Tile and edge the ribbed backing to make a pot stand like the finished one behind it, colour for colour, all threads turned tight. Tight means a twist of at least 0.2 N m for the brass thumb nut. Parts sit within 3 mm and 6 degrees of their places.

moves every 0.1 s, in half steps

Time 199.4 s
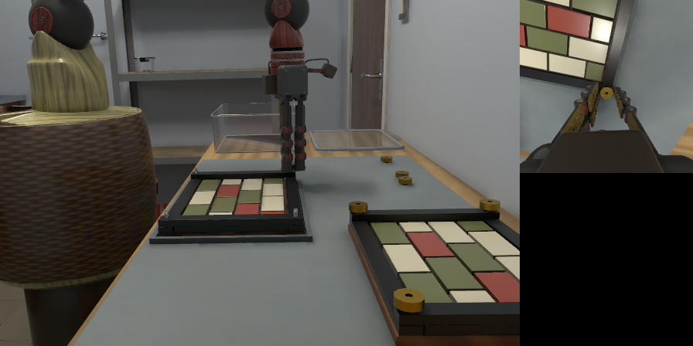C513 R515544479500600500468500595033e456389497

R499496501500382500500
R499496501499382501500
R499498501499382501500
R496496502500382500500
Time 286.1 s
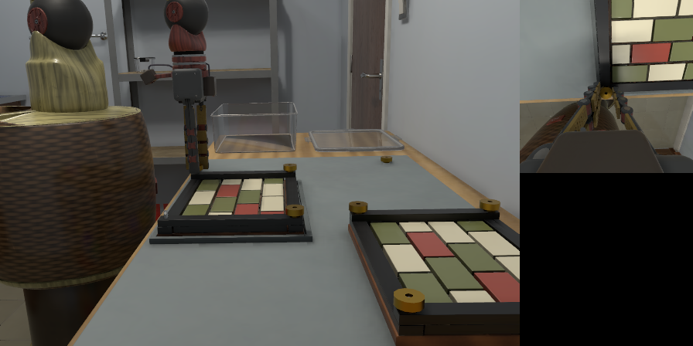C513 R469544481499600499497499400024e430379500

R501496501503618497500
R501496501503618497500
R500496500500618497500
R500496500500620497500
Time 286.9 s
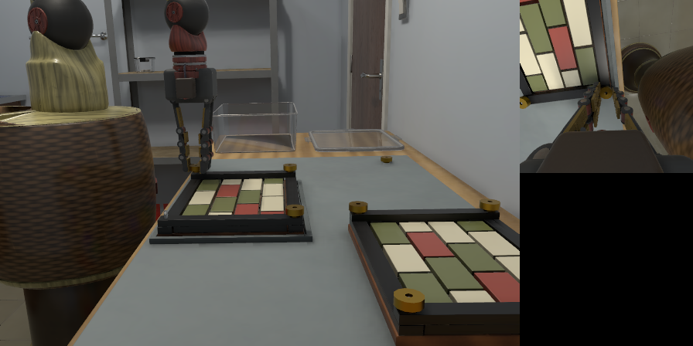C513 R469544481499600500401499513023e430380499

R500496500500618497500
R500496500500618497500
R499496499499618499500
R499496499500618500500
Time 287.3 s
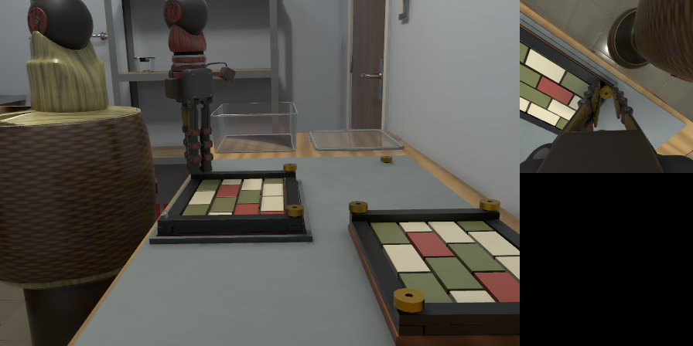C513 R469544481500600500452500588023e430380499

R499494499500618500500
R499494499499612499510
R499494499499572499509
hold
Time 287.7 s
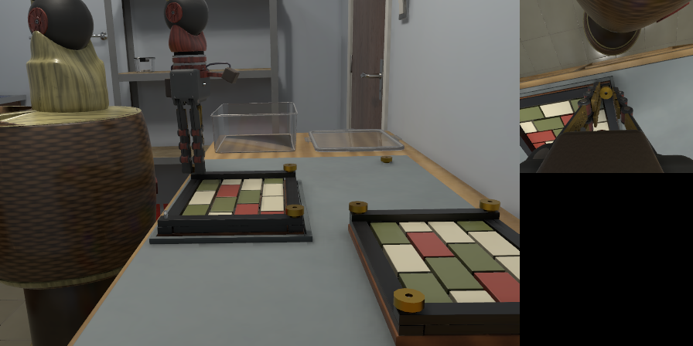C513 R469544481500600500521500598023e430380500

R499494499500504500500
hold
hold
R496498502
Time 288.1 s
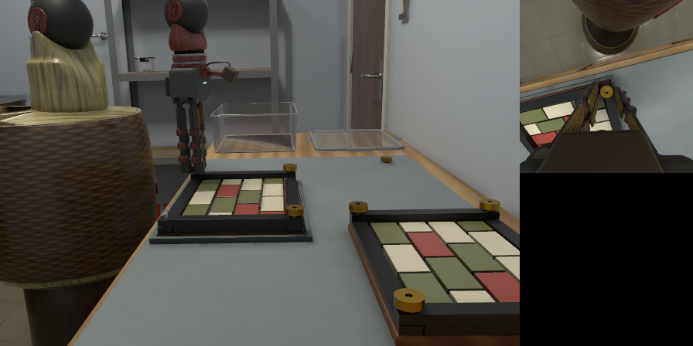C513 R469543481500600500523500597033e430379500

R496500502500500500500
hold
hold
R499496501
R499496501500492500500
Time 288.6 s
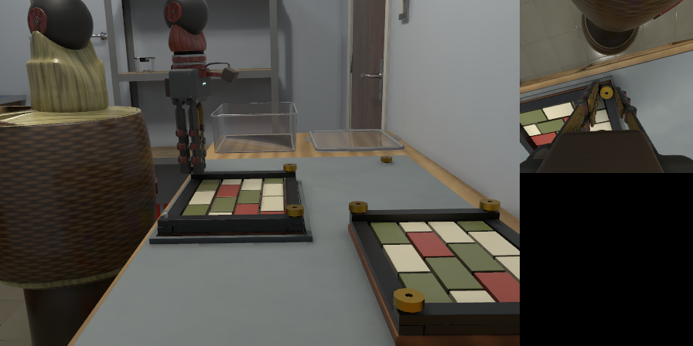C513 R469544481500600500523500597033e430379499

R499496501500454500500
R497498500500412500500
R497498500499388499500
R497498500499382499500
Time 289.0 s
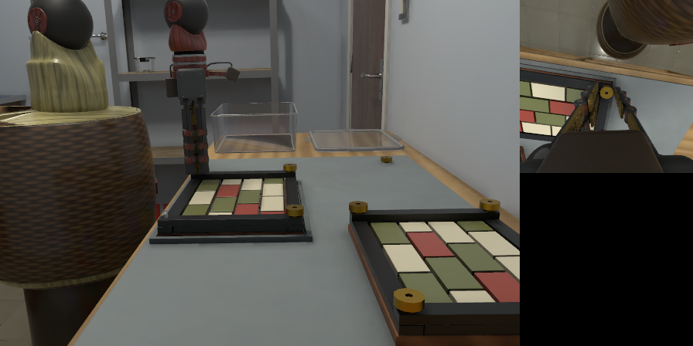C513 R469544481500600500483500599033e430379500

R497496500500382500500
R497496500499382501500
R499498501499382501500
R499498501500382500500
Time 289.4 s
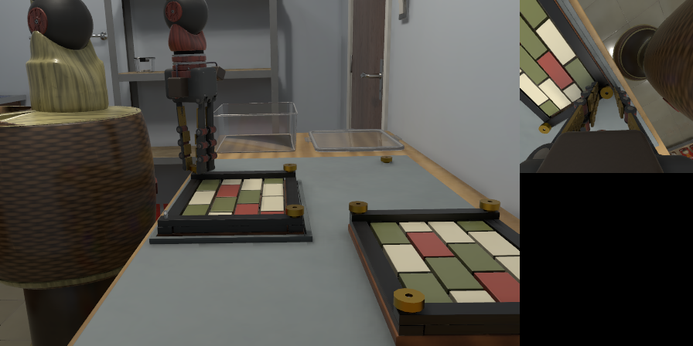C513 R469544481500600500410500545033e430379500

R497498500500382500500
R497496500500384500500
R497496500499382499500
R500496500499382499500
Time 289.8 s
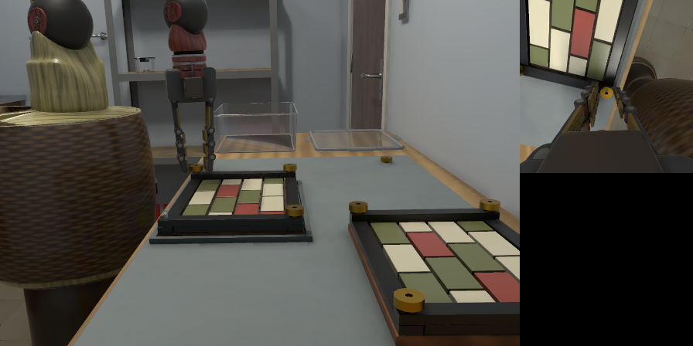C513 R469544481500600500407500464033e429379500

R497498500499382501500
R497498500499382501500
R499498501500382500500
R499496501500384500500
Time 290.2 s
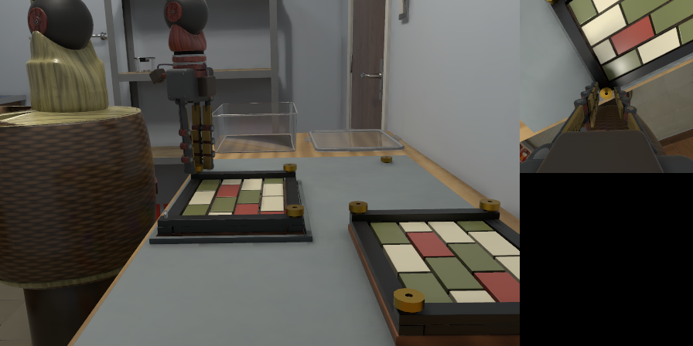C513 R469544481500600500464500407033e430380500

R497496500499384499500
R497498500499382499500
R497498500499382501500
R499498499499382501500
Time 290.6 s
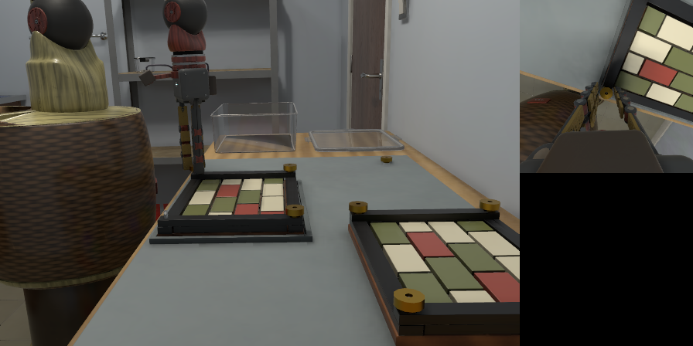C513 R469544481500600500544500410033e429380500

R500496500499382499500
R499498501499382499500
R496496502499382499500
R497498500499382501500
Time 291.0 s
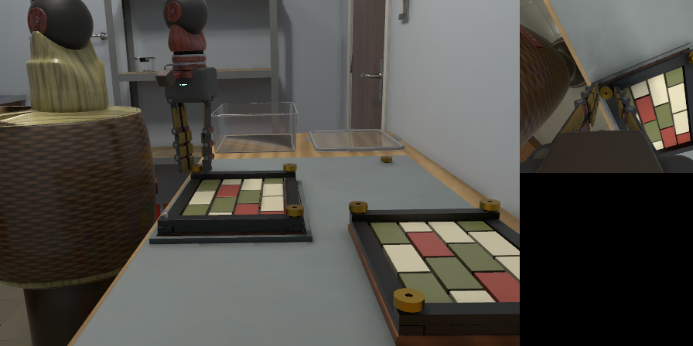C513 R469544481500600500596500472033e429380500

R497496500499384501500
R499498501499382501500
R499498501500382500500
R499498501500390500500
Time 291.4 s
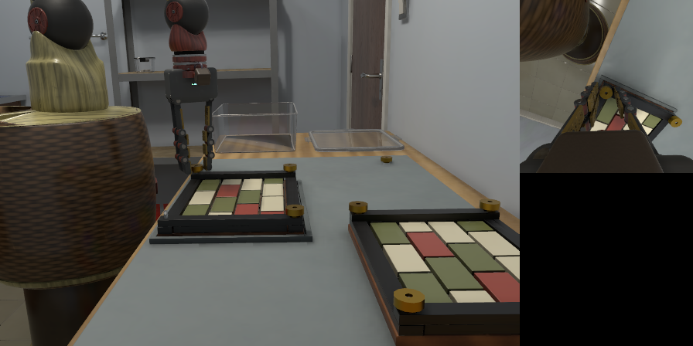C513 R469544481500600500590500543033e430380500

R497496500500430500500
R497496500500472500500
hold
R499498501499500499480
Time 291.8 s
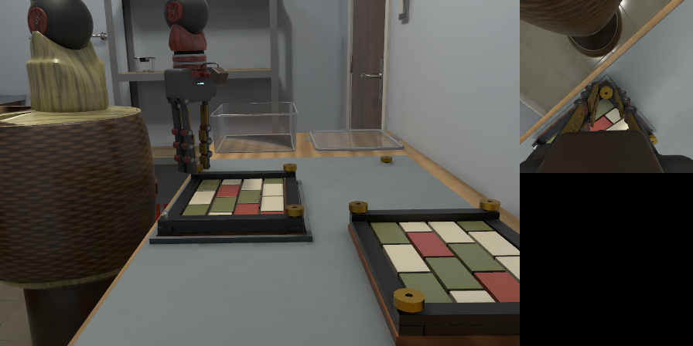C513 R469544481500600500565500576033e430380500

hold
R497498500500500500500
hold
hold
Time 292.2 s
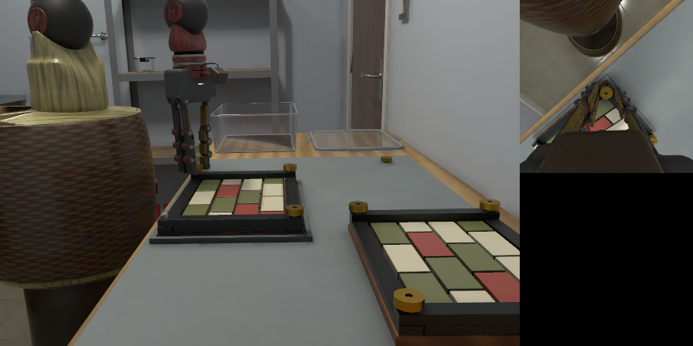C513 R469544481500600500565500576031e430380500

hold
R499496501
hold
hold
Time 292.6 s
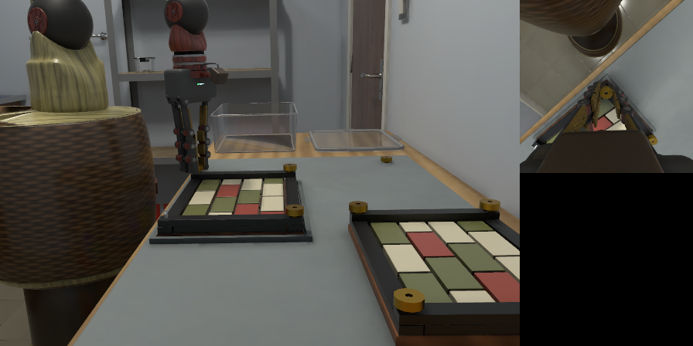C513 R469544481500600500565500576024e430380500

hold
R499496501501508499500
R499496501501546499500
R499496501500588500500
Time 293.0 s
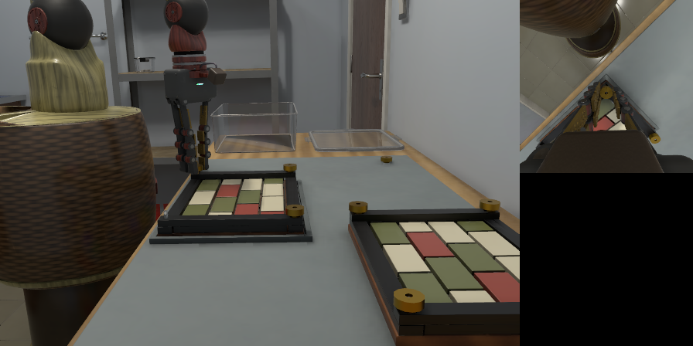C513 R469544481500600500573500568024e430380500

R499496501501612499500
R499496501501618499500
R499496501501618499500
R499496501501618499500
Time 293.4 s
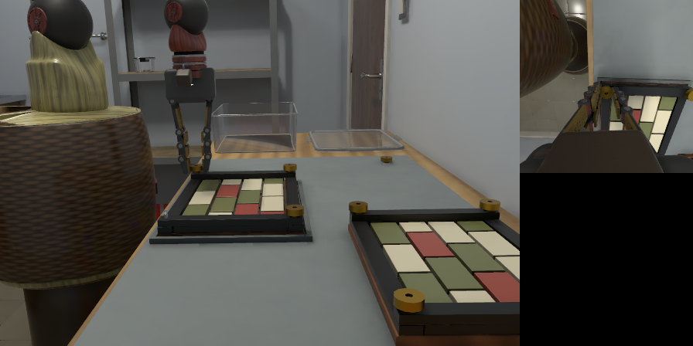C513 R469544481500600500600500495024e430380500

R499496501501618499500
R499496501501618499500
R500496500501618499500
R500496500500618497500
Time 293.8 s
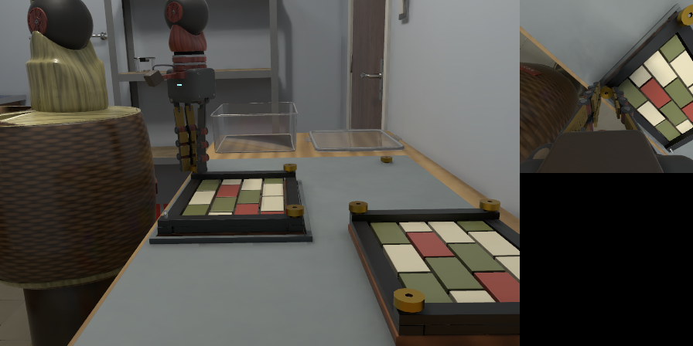C513 R469544481499600500563501423024e430380499

R500496500500618497500
R500496500500618497500
R500496500500618497500
R500496500500618497500
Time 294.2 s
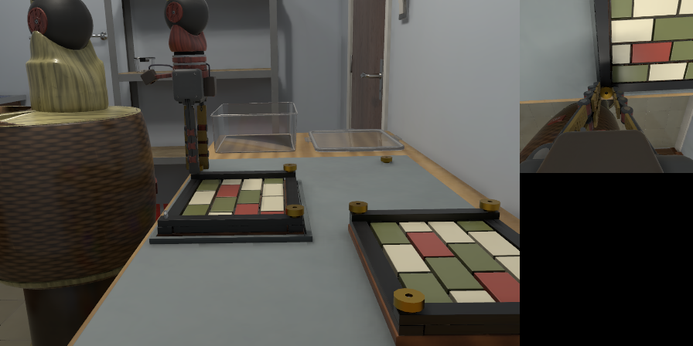C513 R469544481499600500486500401024e430380499

R500496500500618497500
R500496500500618497500
R500496500500618497500
R500496500500618497500
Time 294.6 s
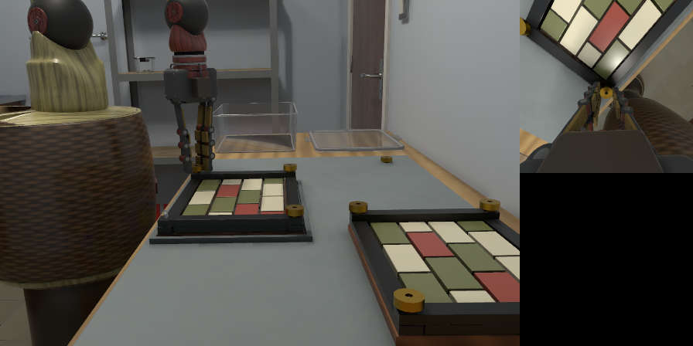C513 R469544481499600500423499436024e430380499

R500494500500618497500
R499494499500618497500
R499494499500618497500
R499494499500618497500
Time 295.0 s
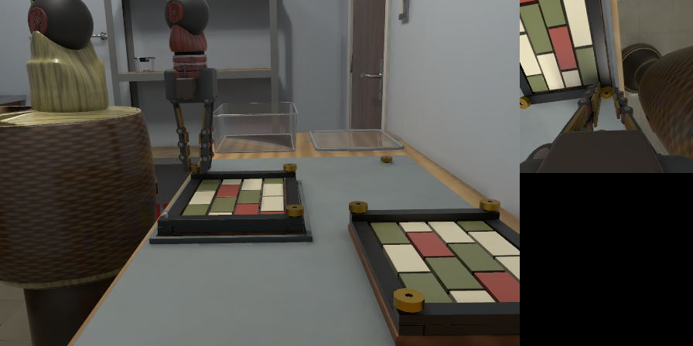C513 R469544481499600500403499524024e430380499

R499494499500618497500
R499494499500618497500
R499494499500618497500
R499494499500618497500
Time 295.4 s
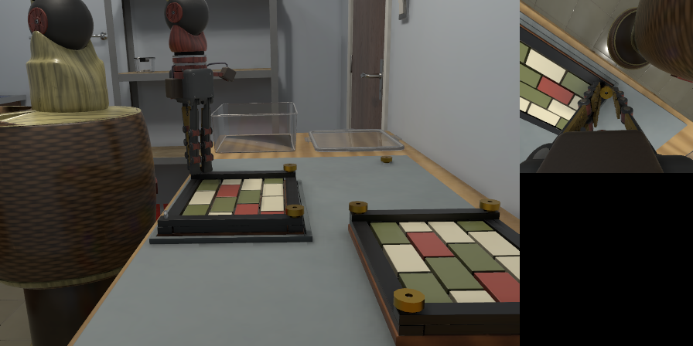C513 R469544481500600500452500588024e430380499

R497494500499618499500
R497494500500610500510
R497494500500572500509
R497494500500530500500
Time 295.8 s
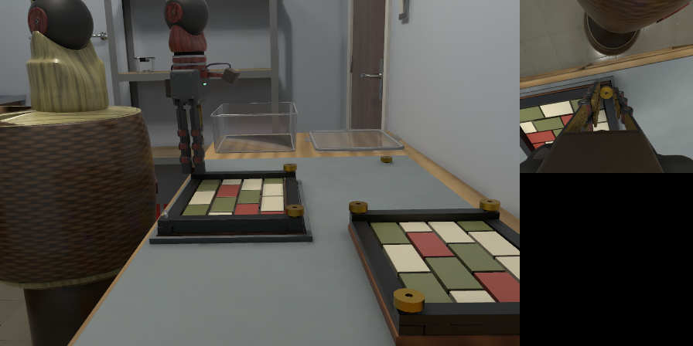C513 R469544481500600500518500598024e430380499

hold
hold
hold
hold
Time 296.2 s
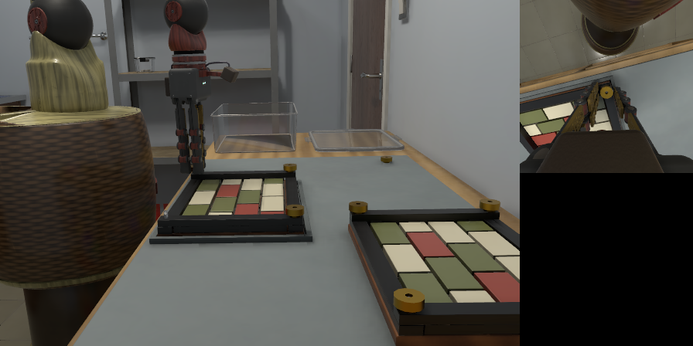C513 R469543481500600500524500597033e430379500

R499498501
hold
hold
R497498500499454499500
R497498500499406499500
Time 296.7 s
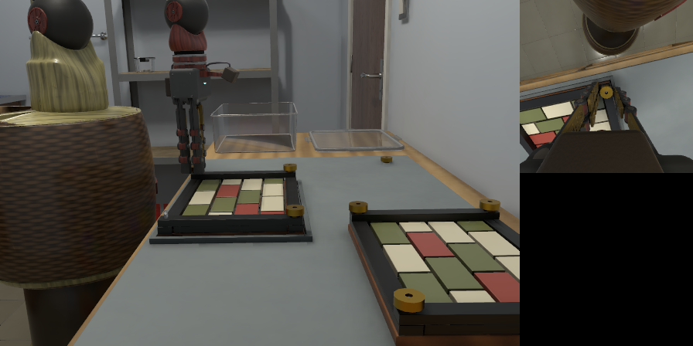C513 R469544481500600500522500598033e430380500

R499496501500382500500
R499496501500382500500
R497498500500382500500
R497498500499382501500
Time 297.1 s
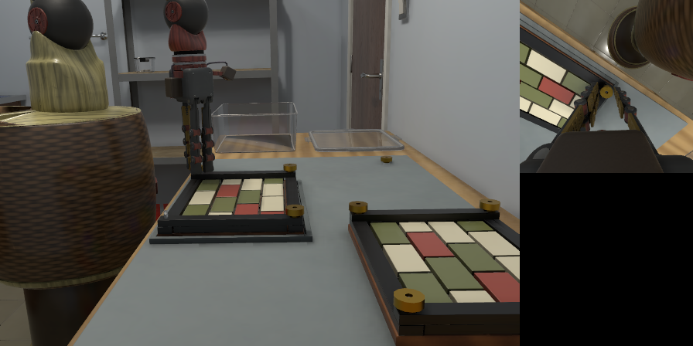C513 R469544481500600500436500577033e429379500

R497496500499382501500
R499496501500382500500
R497498500500382500500
R497498500500382500500
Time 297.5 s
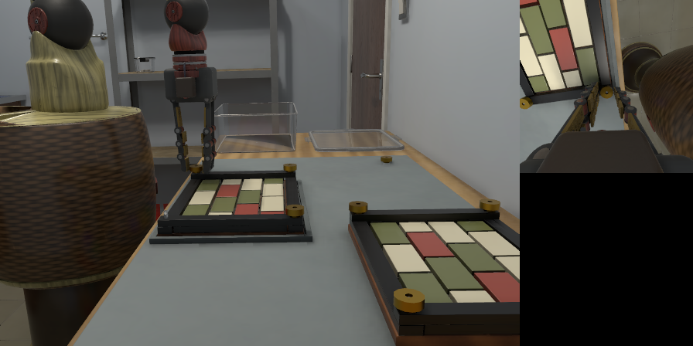C513 R469544481500600500401500514033e430379500

R497498500500382500500
R499496501499382499500
R499496501499382499500
R497496500500382500500
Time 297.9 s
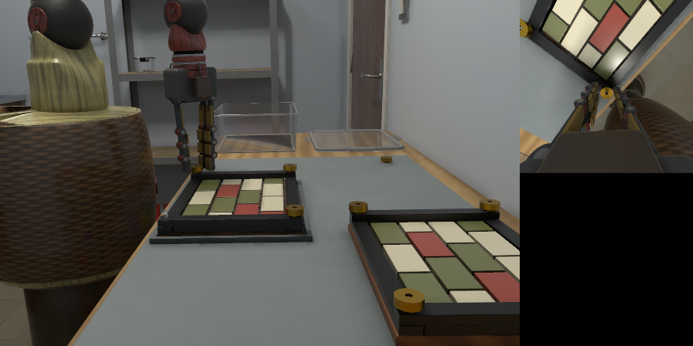C513 R469544481500600500430500429033e429379500

R497498500499382501500
R499498499499380501500
R499498501499380499500
R499498501500382500500
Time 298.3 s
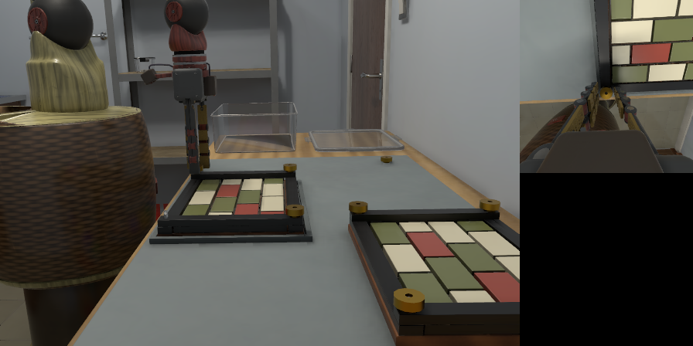C513 R469544481500600500507500400033e429379500

R497498500500382500500
R499496499499382501500
R497496500499382499500
R499496501499382499500
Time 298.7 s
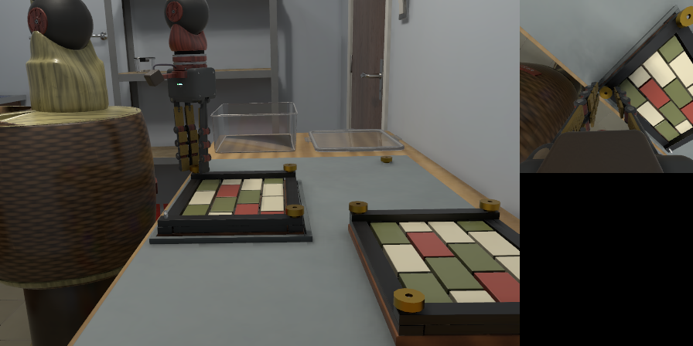C513 R469544481500600500578500438033e429380500

R497498500499382499500
R497498500499382501500
R497498500499382501500
R499496501500382500500
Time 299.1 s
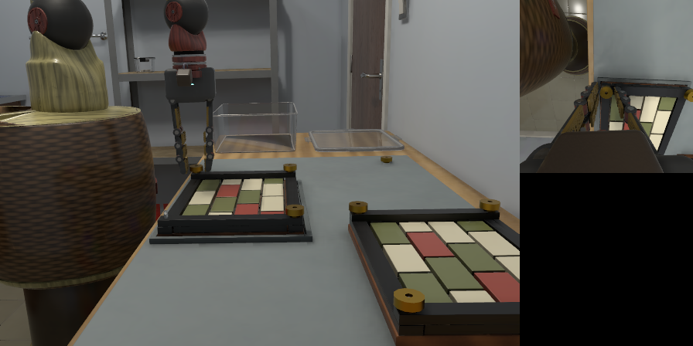C513 R469544481500600500599500516033e430380500

R499496501500382500500
R497498500499388499500
R497498500499428499500
R497498500500472500500
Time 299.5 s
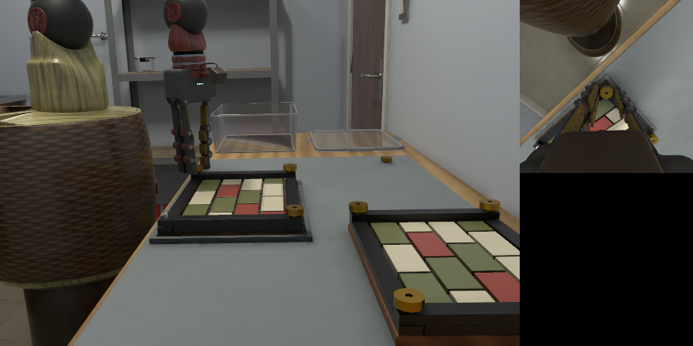C513 R469544481500600500566500575033e429380500

R499496501
R499496501500500500480
hold
R497498500
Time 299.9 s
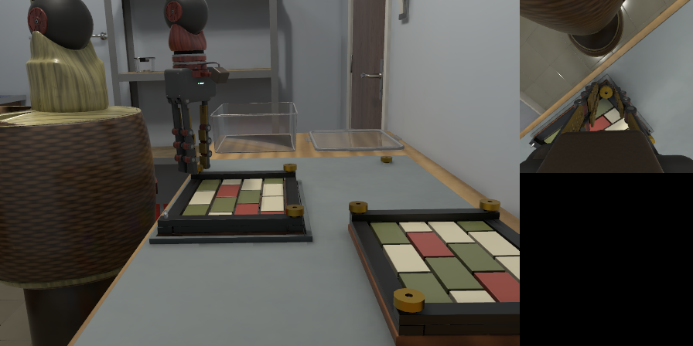C513 R469544481500600500562500578033e429379500

hold
hold
hold
hold
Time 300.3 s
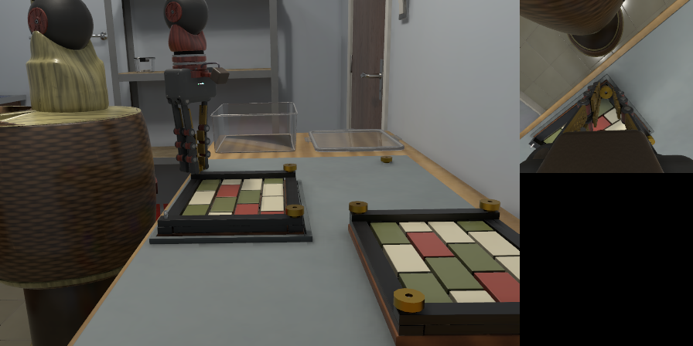C513 R469544481500600500562500578024e429380500

hold
hold
hold
R497496500500508500500
